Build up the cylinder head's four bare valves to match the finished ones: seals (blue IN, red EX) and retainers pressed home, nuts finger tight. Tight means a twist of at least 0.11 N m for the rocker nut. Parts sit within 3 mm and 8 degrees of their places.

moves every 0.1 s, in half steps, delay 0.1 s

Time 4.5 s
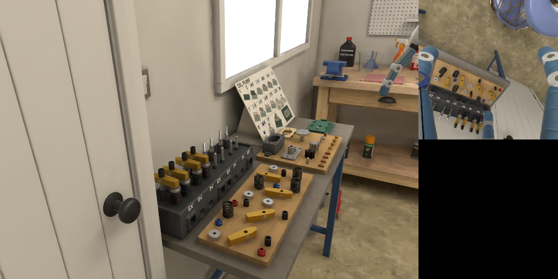C524 R613549418500600499447499415142t500418647i571541647m429541647e658497351

hold
R500494500
R500480500e500482500
R500464500e500464500
R500454500e500454500
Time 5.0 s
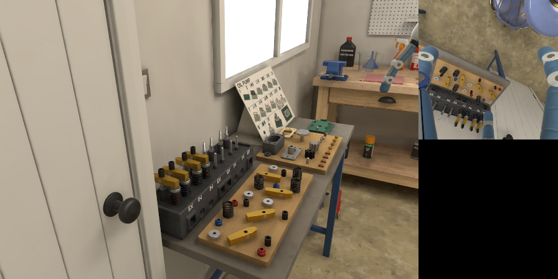C524 R613546418500600499447499415142t500418647i571541647m429541647e658496351

R500454500e500456500
R500462500e500458500
R500476500e500470500
hold
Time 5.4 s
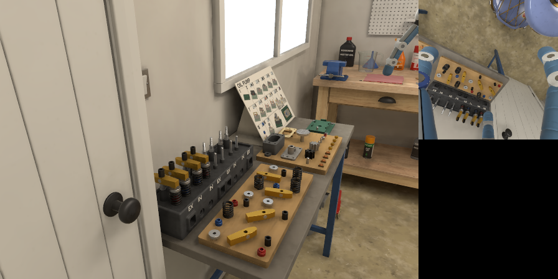C524 R613537418500600499447499415142t500418647i571541647m429541647e658486351

hold
R500500500
hold
hold
B502499500
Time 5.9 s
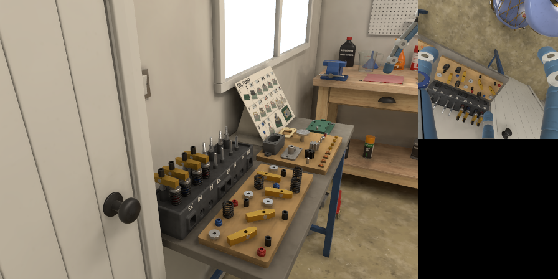C524 R613537418500600499447499415142t500418647i571541647m429541647e658485351

B506496500
B513492500
B520489500
B527485500
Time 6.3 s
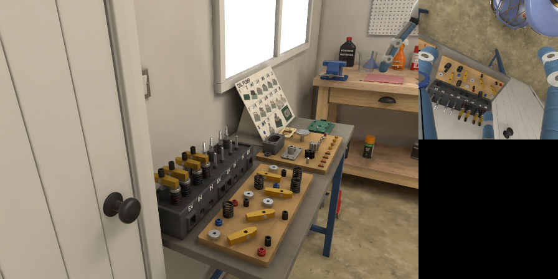C524 R611537423500600499447499415142t500418647i571541647m429541647e655485357

B532481500
B537478500
B542476500
B545475500
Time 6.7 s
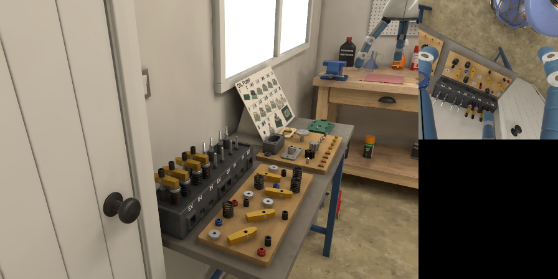C524 R604537437500600499447499415142t500418647i571541647m429541647e649485368

B546473500
B547472500
B547473500
B546474500
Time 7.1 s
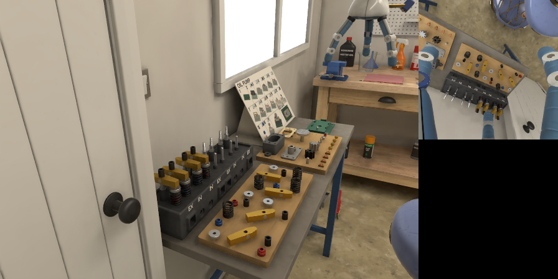C524 R593537457500600499447499415142t500418647i571541647m429541647e639485388

B544475500
B540477500
B535480500
B530482500
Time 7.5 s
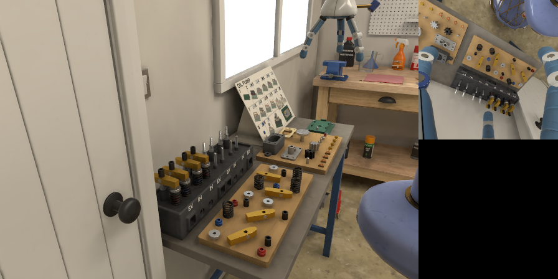C524 R582537477500600499447499415142t500418647i571541647m429541647e627485410

B524486500
B517490500
B510495500
hold
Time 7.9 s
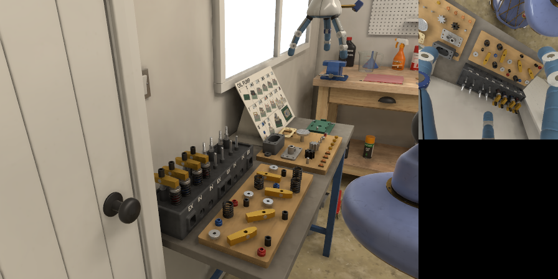C524 R578537485500600499447499415142t500418647i571541647m429541647e622485418

hold
hold
hold
hold
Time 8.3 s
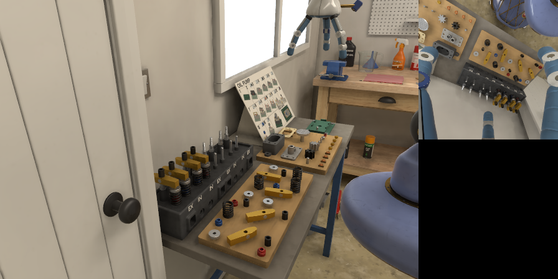C524 R578537485500600499447499415142t500418647i571541647m429541647e622485418

hold
R492508499t500502500i499499500m501499500
R479518496t500507500i494497500m506497500
R461534493500498500500t500512500i490494500m510494500
R446548490t500511500i490495500m510495500
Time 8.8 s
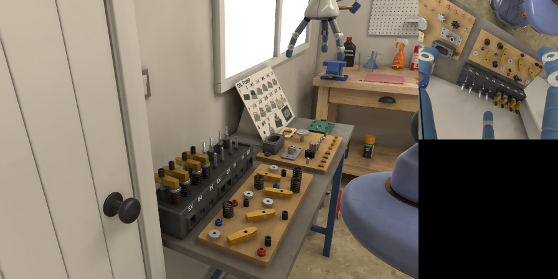C524 R576539484500600499447499415142t500421647i569540647m431540647e622485418

R440556489500498500500t500509500i491495500m509495500
R438558485500496502500t500506500i491495500m509495500
R436558483t500505500i491495500m509495500
R438558483500498502500t500505500i491495500m509495500
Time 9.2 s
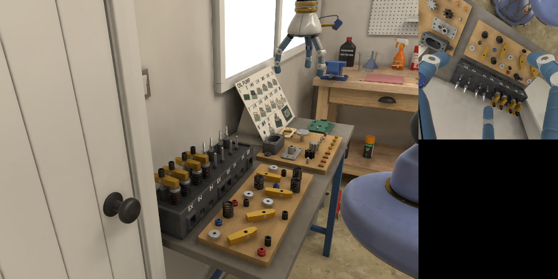C524 R564550482501600499449499414116t500434647i557533647m443533647e618485422

R440558483500498502500t500506500i491495500m509495500
R439560479502496502500t500507500i491494500m509494500
R439560477t500508500i491494500m509494500
R441558477500498502500t500508500i490494500m510494500
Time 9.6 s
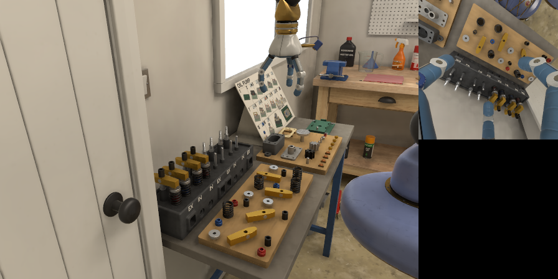C524 R551563478500600499450500413095t500441647i546527647m454527647e611487426

R443558475500498502500t500508500i490494500m510494500
R444560470500496502500t500508500i489494500m511494500
R446560466t500508500i489494500m511494500
R448558466500498502500t500511500i489494500m511494500
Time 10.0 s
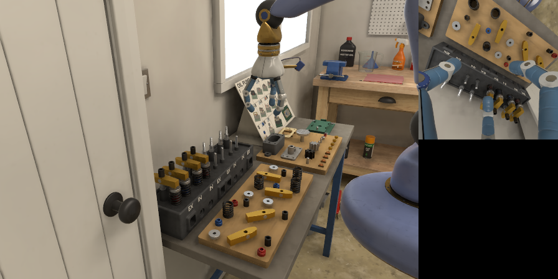C524 R537578472500600499452500412067t500452647i533519647m467519647e601490432

R449558462500496502500t500512499i489494499m512494499
R453560457t500513499i494497499m506497499
R456562455t500513500i495497500m505497500
R459562457500498502500t500512500i496498500m503498500
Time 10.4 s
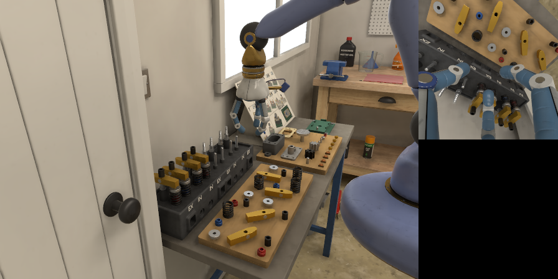C524 R527589465500600500454500411043t500464646i523513647m477513647e594493433

R463566460t500505500i499499500m501499500
R467570464500496502500t500508497i487492495m514492495
R472574467t500502500i499499500m501499500
R477576473t500505498i494496497m506496497
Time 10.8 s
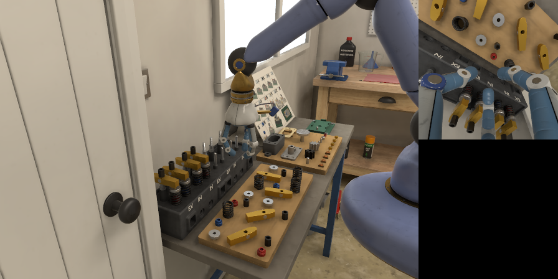C524 R519603456500600500455500411030t500475646i519511646m481511646e585498435

R482578482t500515495i484491491m515491491
R488576487t500499501i502501501m498501501
R493558493t500504499i495497498m505497498
R498538498t500492504i512507506m488507506
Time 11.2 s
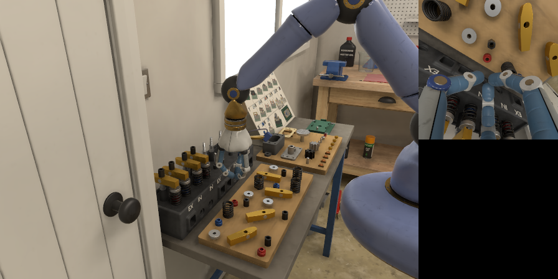C524 R515620451500600500456500410004t500486643i507504641m493504641e575504437

R500518500
Rt500496502
hold
hold
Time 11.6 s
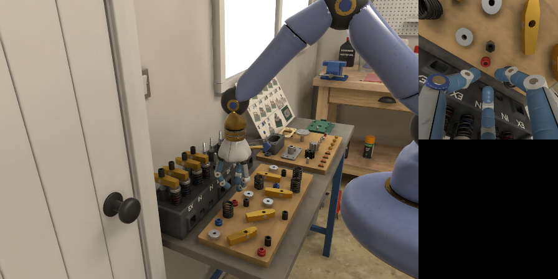C524 R515625451500600500456500410025t500478646i518510646m482510646e573507438

hold
hold
R500508502
R501520506
R501538508
